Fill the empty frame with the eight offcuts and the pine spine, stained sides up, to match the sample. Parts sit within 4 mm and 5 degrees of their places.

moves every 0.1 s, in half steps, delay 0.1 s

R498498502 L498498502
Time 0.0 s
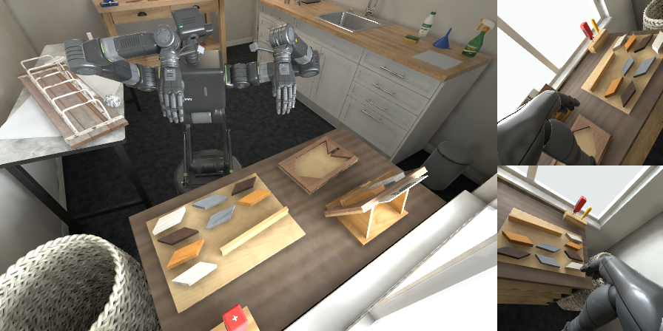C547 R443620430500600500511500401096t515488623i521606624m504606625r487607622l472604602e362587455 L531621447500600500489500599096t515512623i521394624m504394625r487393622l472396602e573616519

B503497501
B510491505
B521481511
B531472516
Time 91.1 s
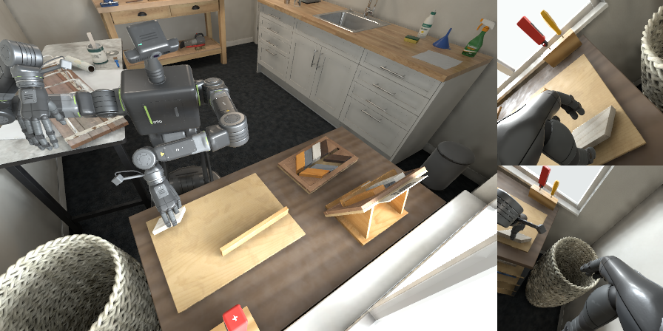C547 R355620394500600500526500403096t515488623i521606624m504606625r487607622l472604602e287618425 L433684360500600500444500583056t515489624i524418626m506417625r490460566l479461560e491628414

hold
hold
L502510502500502500500t500497500i500503500m500503500
L500522502t500491500i500508500m500508500
L502526502t500488500i500512500m500512500
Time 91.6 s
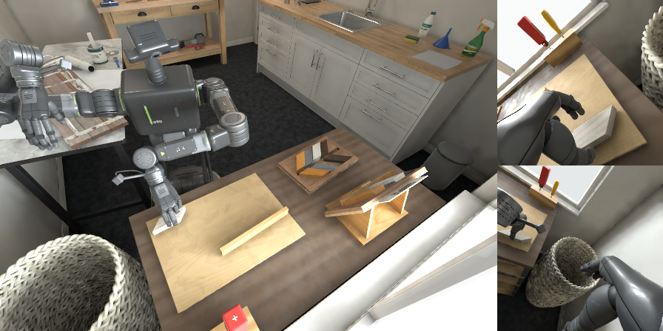C547 R355620394500600500526500403096t515488623i521606624m504606625r487607622l472604602e287618425 L433685360500600500445500584053t515487624i524420626m506419625r490460566l479461560e492629414

L500518502t500489500i500511500m500511500
Lt501497500i500502500m500501500
Lt501492498i499504499m500502499r500499498l500500498
Lt502485497i499507498m500505498r500500497
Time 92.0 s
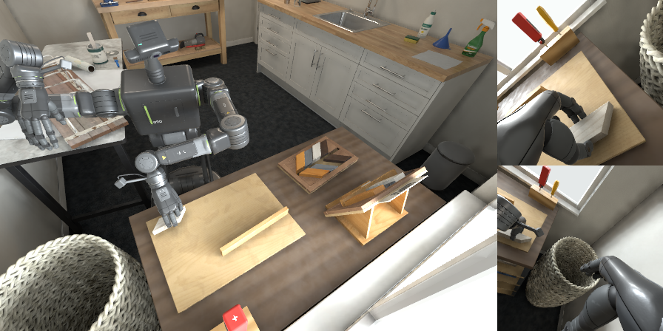C547 R355620394500600500526500403096t515488623i521606624m504606625r487607622l472604602e287618425 L433688360500600500445500584035t515479625i524429626m506428625r490460566l479461560e492631413

Lt501485497i499508498m500507498l501500497
Lt501484497i499510498m499509498r500500497
Lt501484496i499510498r500500497l501499497
Lr500500497
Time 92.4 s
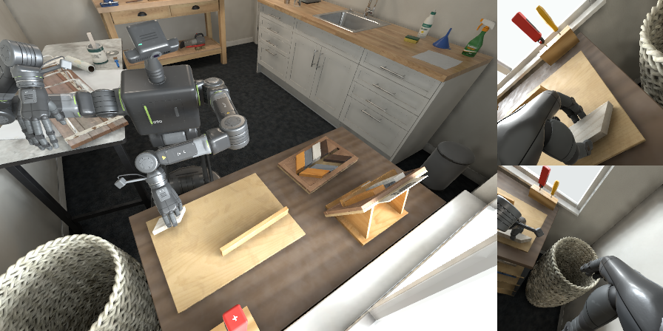C547 R355620394500600500526500403096t515488623i521606624m504606625r487607622l472604602e287618425 L433688360500600500445500584033t515477624i524429625m506429625r490460563l479461557e492631413

L502496502m500508498r500500497l500500498
L502482502r500500497l500500498
L504464504
L510444506500502500500e510464506
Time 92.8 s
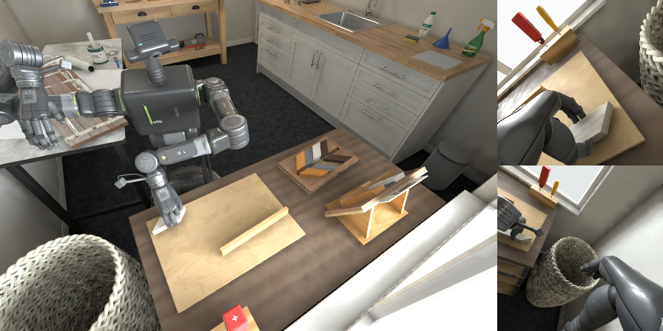C547 R355620394500600500526500403096t515488623i521606624m504606625r487607622l472604602e287618425 L433688360500600500445500584033t515477624i524429625m506429625r491460559l479460554e492630413

L521432511500504500500r499499499l500499498
L549436522500508500500
L576452536500510500500
L598474545500512500500r500499499l500499499
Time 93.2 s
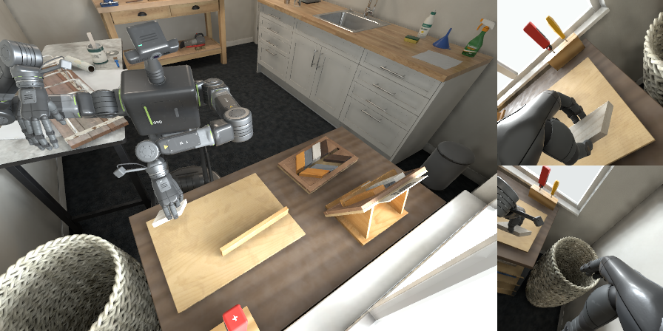C547 R355620394500600500526500403096t515488623i521606624m504606625r487607622l472604602e287618425 L437676362500600500448500585033t515477624i524429625m506429625r490459557l479459552e497624416

L604488549500512500500e605494567
L604496549500514500500e601500575
L604498551502514500500r500498499e598504585
L606500551502512500500e596510595
